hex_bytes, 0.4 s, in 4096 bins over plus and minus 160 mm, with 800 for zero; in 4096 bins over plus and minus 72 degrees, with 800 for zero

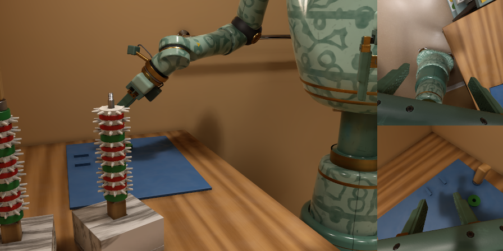R -179 237 981, -69 71 13, 18 0 98, 49. L 326 112 557, 0 100 0, -95 0 30, 110. Base. Camera 393, 0 28 96, 100 -1 0

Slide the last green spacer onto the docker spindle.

67DB62AC37137FB8F68DD800800800800800800000800800800
